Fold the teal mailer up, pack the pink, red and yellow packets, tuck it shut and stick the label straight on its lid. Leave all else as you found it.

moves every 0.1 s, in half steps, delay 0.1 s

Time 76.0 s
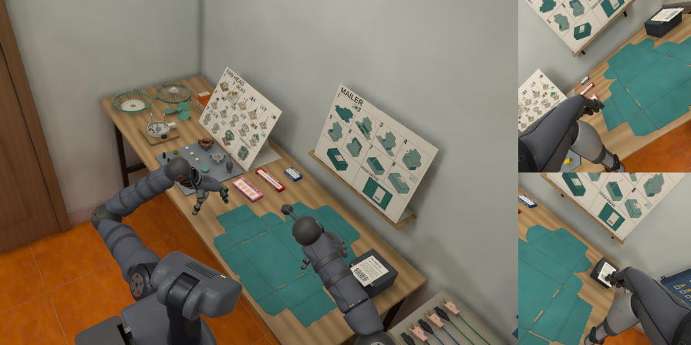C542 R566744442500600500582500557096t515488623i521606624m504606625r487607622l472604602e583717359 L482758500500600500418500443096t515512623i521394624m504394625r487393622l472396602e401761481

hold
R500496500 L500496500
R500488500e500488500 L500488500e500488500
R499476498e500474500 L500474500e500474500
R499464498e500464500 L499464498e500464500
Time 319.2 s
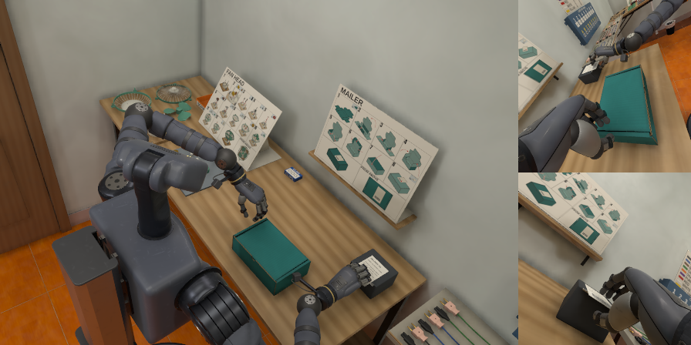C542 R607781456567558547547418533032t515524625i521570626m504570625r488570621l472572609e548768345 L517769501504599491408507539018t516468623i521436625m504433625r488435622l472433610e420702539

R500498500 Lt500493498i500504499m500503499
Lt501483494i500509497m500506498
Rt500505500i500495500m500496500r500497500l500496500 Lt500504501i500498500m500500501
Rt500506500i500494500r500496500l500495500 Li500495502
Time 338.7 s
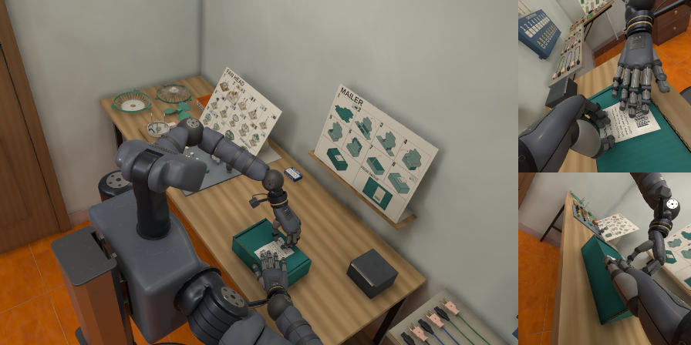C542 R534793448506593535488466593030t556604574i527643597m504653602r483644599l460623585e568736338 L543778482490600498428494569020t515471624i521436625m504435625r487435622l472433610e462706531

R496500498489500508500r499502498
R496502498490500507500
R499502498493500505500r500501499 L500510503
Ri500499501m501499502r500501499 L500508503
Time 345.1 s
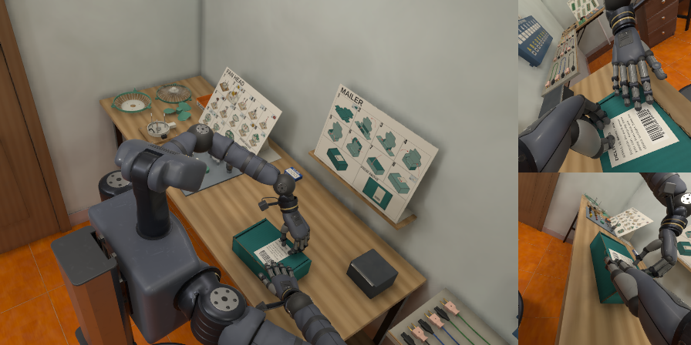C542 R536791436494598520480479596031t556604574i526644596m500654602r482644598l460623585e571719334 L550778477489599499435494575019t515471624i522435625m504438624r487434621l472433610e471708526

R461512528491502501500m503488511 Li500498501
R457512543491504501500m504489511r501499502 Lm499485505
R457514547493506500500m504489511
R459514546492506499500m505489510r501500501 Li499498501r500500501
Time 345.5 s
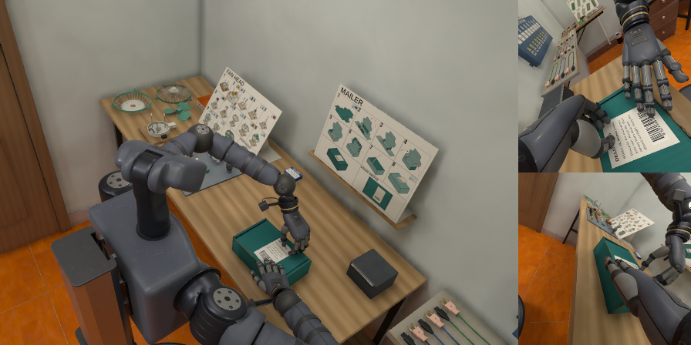C542 R528791443495598521484478596030t556604574i526644596m499652603r482644599l460623585e572728342 L550778477489599499435493575020t515471624i522435625m504436624r487433622l472433610e471708526

R466512546490504500500m506489510r501500500 Lm500485505r500501500
R494512543490504500500m506490510r502498502
R524514537490506500500m507490510r501497503 Li500499500m500485505r500501499
R540512536490506500500m505489510r500500499e515484538
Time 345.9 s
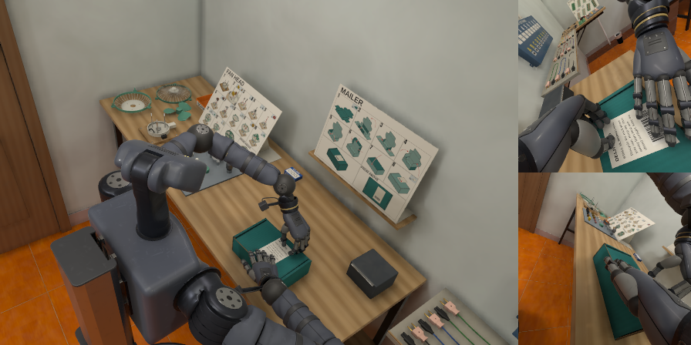C542 R526791451496598521488479597030t556604574i526644596m508652603r484643599l460623585e574733351 L550778477489599499434494575021t515471624i521434626m504435625r487434622l472433610e471708526

R546512531490506500500m500491509r499500499 Lm500486505
R542512505m495491509r499501499 Li500501500
R535514473491506501500m492492509r499500500
R529512458m491492509r499500500
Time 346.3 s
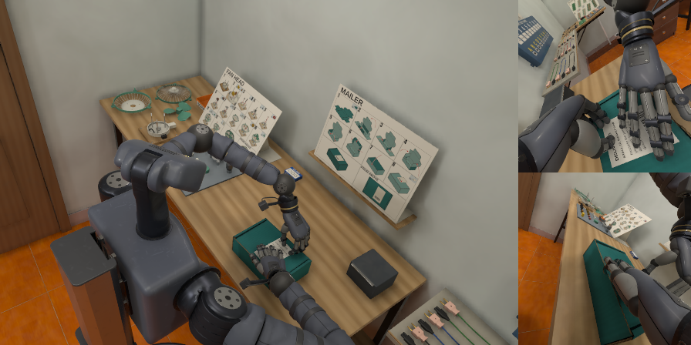C542 R532791454496598521489479597030t556604574i527644596m514653602r483645597l460623585e575729350 L550778477489599499434494575021t515471624i521434626m504435625r487434621l472433610e471708526

R525512456491504501500m492491510r499500500 Lm500486505
R518510470m495490511 Lm500486506
Rm494489511r499499501
Rm494490510
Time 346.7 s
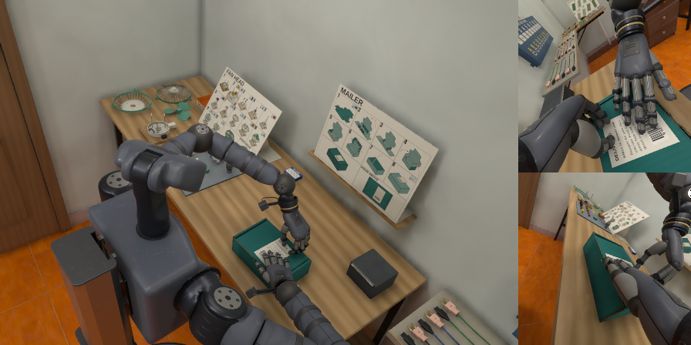C542 R535791447496598520490480597031t556604574i527644596m507655600r482646596l460623585e573727344 L550778477489599499434494575021t515471624i521435626m504435625r487434621l472433610e471708526

Rm494490510r499498502
R504512499m494488511 Lm499486505
R500512510494512502500m494488512
R492510523494520502500m495487512
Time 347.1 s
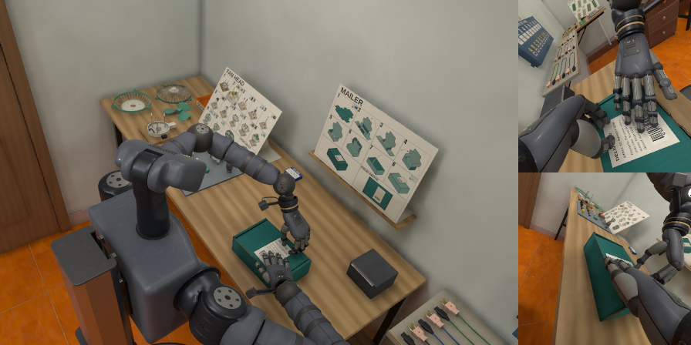C542 R534791447496598520492480598031t556604574i527644596m505654601r481645597l460623585e573728345 L550778477489599499434494575020t515471624i521435626m504436625r487434621l472433610e471708526

R489512532493524500500r501499502
R492512530491522501500r501499502
R513512501m497488511r501500500
R535514470491504501500m498488511 Lm500485505
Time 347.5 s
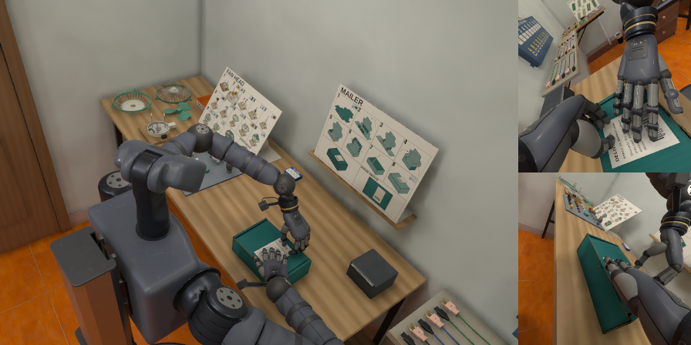C542 R532790452499598521504479598030t556604574i527644596m503652603r482644599l460623585e573734348 L550778477489599499434494575020t515471624i521435626m504436625r487434621l472433610e471708526

R549514451491500501500r500501499 Lm500485505
R548512449491500501500m496488512e494458450
R533512467e499468471
R515512487492502503500m496488512
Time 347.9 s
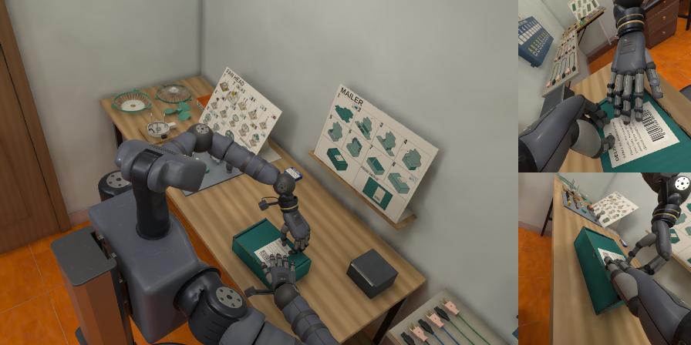C542 R540791443499598521502479598030t556604574i527644596m504653602r482645597l460623585e571727338 L550778477489599499434494575021t515471624i521435626m504436625r487434621l472433610e471708526

Rm496489512
hold
R508506497m497489511r500499501 L497514500t500504500i500497499m500481504r500496500l500496500
R506484491m497485514r500499500 L496492501t500513500i500488499m500472502r500488500l500488500
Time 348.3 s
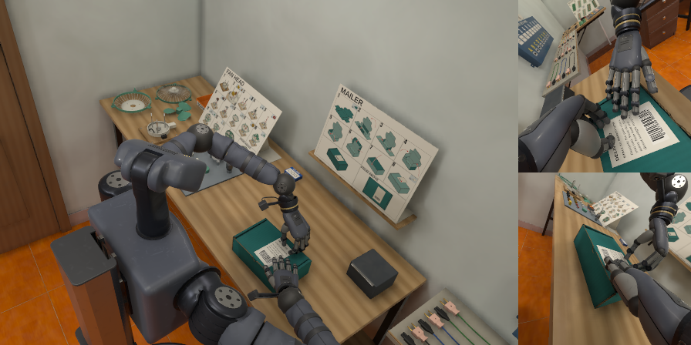C542 R540791443498598520502480598031t556604574i527644596m504654602r482645598l460623585e571726338 L550778477489599499434494575022t515471624i521435626m504435626r487434621l472432610e471708526

R509458481494502502500m497485514 L490468507498500504500t500521500i500480500m500463500r501484501l499480500
R527446462503500500500m498489509 L470452526499492498500t500525500i500475500m500464495r501479501l500477497
R543446446513496498500m500501499 L447448550499484491500t500525500i500478500m500483496r500478501l500479494
R544456445516496499500m502509492 L439458553498484490500t500518500i500486500m500498499r500481499
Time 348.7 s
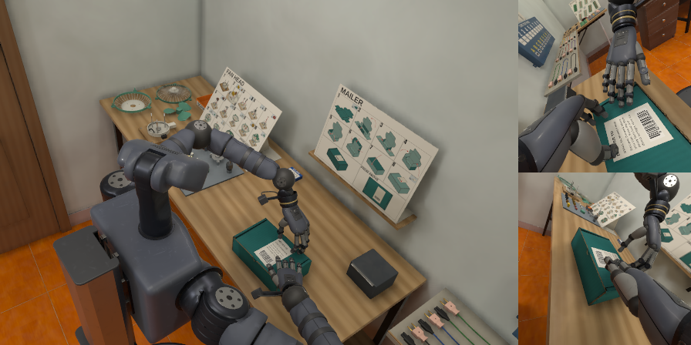C542 R545782437498598522502478598024t556604574i527644596m501640615r482644597l460623585e566717325 L546770481490599498432495573076t515494625i521411626m504395625r488414622l472409608e461703532

R540464452514496500500m503510491 L445468546497486492500i500492500m500506501l500493497e419482530
R542470458514496500500m503508492 L455472541498488494500i500496500r500495499e427478522
R540474462513496498500m501506494 L465476537498490494500l500499500
R532478465512498499500 L466478531498490494500
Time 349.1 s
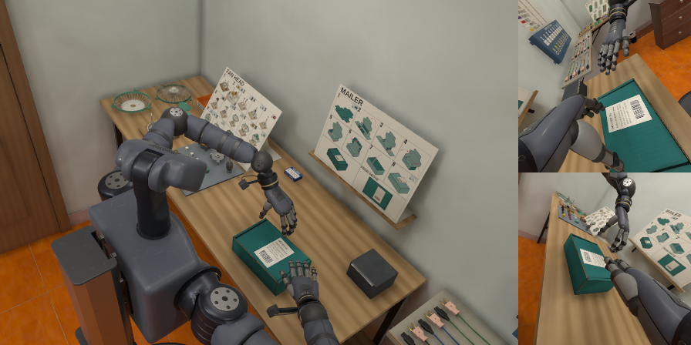C542 R555773426499594534498466594030t556604574i527644596m504652604r482645597l460623585e555710312 L534763492498600495424501565094t515508624i521399625m504398625r488399621l472399604e444700537

R527478469509498499500 L466480531499490496500
R525478470509496499500 L466480531499490496500
R519486479507496500500m500500499 L457474540498488494500
L444464552498484490500e405496503
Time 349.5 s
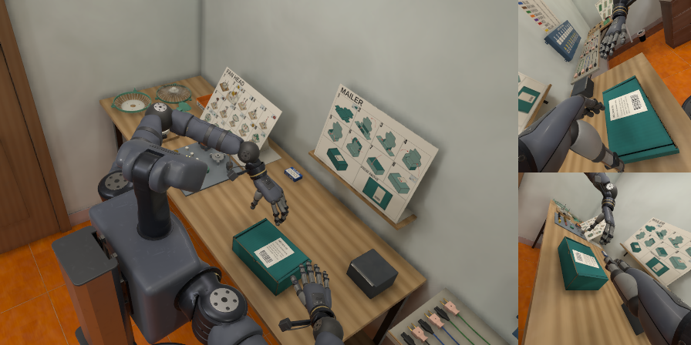C542 R560769420499591541496459591031t556604574i527644596m504654602r482645597l460623585e548709305 L526757499503600494419506558094t515508624i521399625m504398625r488399621l472399604e431699539

R500500500m501500500 L433458562496482488500e390494497
L430456564498480490500
Rm500500501 L451470544498486494500
L480488517
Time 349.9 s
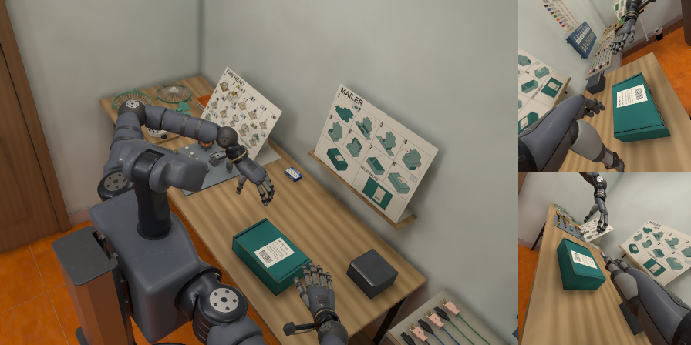C542 R560769420498591541496459591031t556604574i527644596m505654602r482645597l460623585e548709306 L513749512512599494412514546094t515508624i521399625m504398625r488399621l472399604e409699538

L500500503500500500500
Rm500501498 L504502499
hold
hold
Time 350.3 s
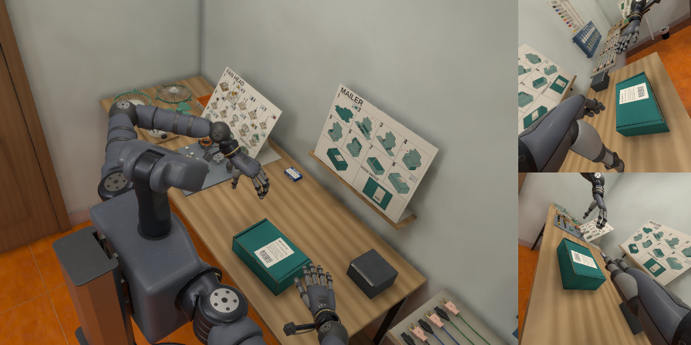C542 R560769420498591541496459591030t556604574i527644596m504653603r482645597l460623585e548708305 L513749512512599494412514546094t515508624i521399625m504398625r488399621l472399604e408700538

Rm500501498
R497498500m500501498
R496498498m500502497
hold
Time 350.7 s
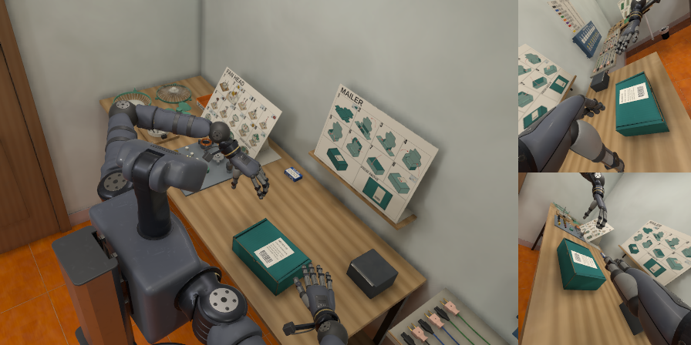C542 R560768420498591541496459591029t556604574i527644596m504651605r482645597l460623585e548708305 L513749512512599494412514546094t515508624i521399625m504398625r488399621l472399604e408700538

Rm500503496
hold
hold
hold
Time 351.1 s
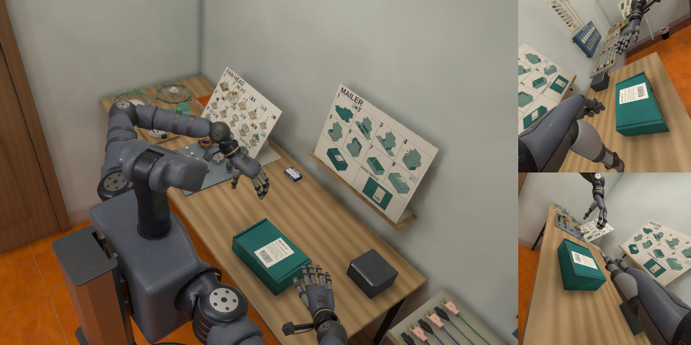C542 R559768420498591541496459591029t556604574i527644596m504651606r482645597l460623585e548708305 L513749512512599494412514546094t515508624i521399625m504398625r488399621l472399604e408700538

hold
hold
hold
hold
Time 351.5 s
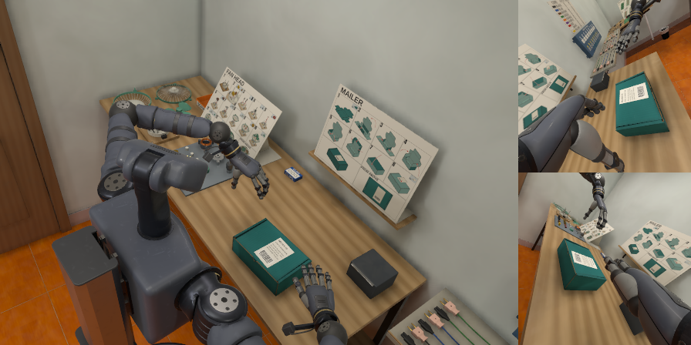C542 R559768420498591541496459591029t556604574i527644596m504651606r482645597l460623585e548708305 L513749512512599494413514546094t515508624i521399625m504398625r488399621l472399604e408700538

hold
hold
hold
hold
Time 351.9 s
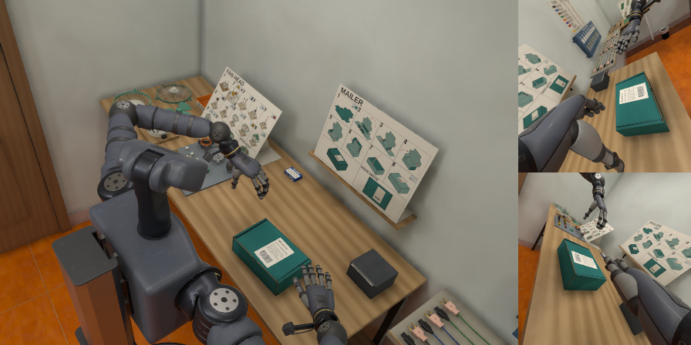C542 R559768420498591541496459591029t556604574i527644596m504651606r482645597l460623585e548708305 L513749512512599494413514546094t515508624i521399625m504398625r488399621l472399604e408700538

done
